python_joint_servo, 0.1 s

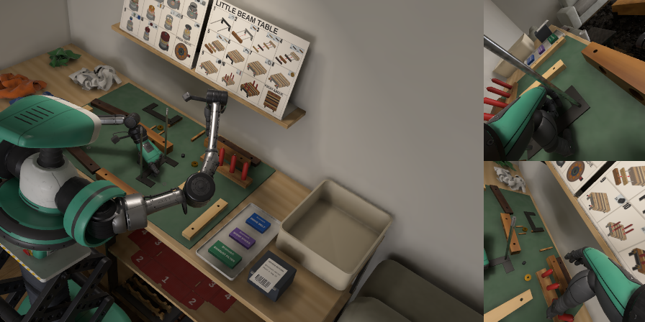R joints 104 35 -64 72 83 -81 1, 648 -146 1089, 0 0 -100, 82 58 0, 96, tips 15 -12 123, 21 106 124, 4 106 125, -13 107 122, -28 104 102. L joints 72 34 -66 96 90 -70 -41, 487 10 835, 1 0 -100, 5 100 0, 30, tips 14 -14 107, 16 -76 108, 6 -43 74, -10 -41 65, -21 -39 59. Torso joints 194. Base. Camera -539 -978 2232, 65 36 -67, 59 -80 14
right.servo_j([1.818, 0.609, -1.115, 1.255, 1.450, -1.406, 0.011])
right.gripper.move(0.096)
right.move_thumb(0.015, -0.012, 0.123)
right.move_index(0.021, 0.106, 0.124)
right.move_middle(0.004, 0.106, 0.125)
right.move_ring(-0.013, 0.107, 0.122)
right.move_little(-0.028, 0.104, 0.102)
left.servo_j([1.253, 0.597, -1.147, 1.667, 1.572, -1.214, -0.718])
left.gripper.move(0.030)
left.move_thumb(0.014, -0.014, 0.107)
left.move_index(0.016, -0.076, 0.108)
left.move_middle(0.006, -0.043, 0.074)
left.move_ring(-0.010, -0.041, 0.065)
left.move_little(-0.021, -0.039, 0.059)
torso.move(0.194)
base.move(0.000, 0.000, 0.000)

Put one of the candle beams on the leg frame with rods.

right.servo_j([1.818, 0.609, -1.115, 1.254, 1.449, -1.406, 0.010])
left.servo_j([1.278, 0.598, -1.152, 1.672, 1.589, -1.222, -0.707])
left.gripper.move(0.027)
left.move_thumb(0.016, -0.017, 0.106)
left.move_ring(-0.010, -0.040, 0.066)
